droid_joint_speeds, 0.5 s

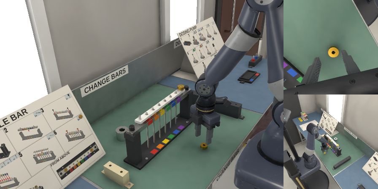R joints -14 25 125 0 30 -55, 325 66 50, 1 0 -100, -94 35 -1, 49. Torso joints 530. Base. Camera -71 863 712, 58 -67 -47, -77 -63 -6

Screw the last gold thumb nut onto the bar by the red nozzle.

[-0.03, 0.04, 0.02, -0.01, -0.06, 0.00, 0.56, 0.000, 0.000, 0.000, 0.000]
